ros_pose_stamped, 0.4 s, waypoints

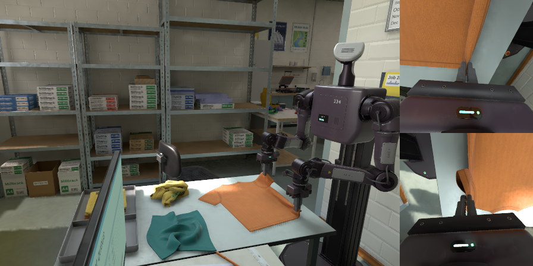R 333 -208 91, 1 1 -100, 100 1 1, 3. L 375 91 39, -2 0 -100, -100 -1 2, 3. Base. Camera 1225 889 662, -39 -89 -24, -92 39 2
right_pose: {position: {x: 0.3334, y: -0.2077, z: 0.0911}, orientation: {x: -0.704, y: -0.711, z: -0.004, w: 0.000}}
right_gripper: {position: 0.0034}
left_pose: {position: {x: 0.3746, y: 0.0907, z: 0.0388}, orientation: {x: 0.711, y: -0.703, z: -0.007, w: 0.009}}
left_gripper: {position: 0.0035}
base: {forward: 0.0000, left: 0.0000, turn_left: 0.000}

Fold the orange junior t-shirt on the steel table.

right_pose: {position: {x: 0.4019, y: -0.2064, z: 0.1108}, orientation: {x: -0.703, y: -0.711, z: -0.001, w: 0.003}}
right_gripper: {position: 0.0036}
left_pose: {position: {x: 0.3979, y: 0.0911, z: 0.0471}, orientation: {x: 0.709, y: -0.702, z: -0.048, w: 0.048}}
left_gripper: {position: 0.0041}
base: {forward: 0.0001, left: 0.0002, turn_left: 0.000}
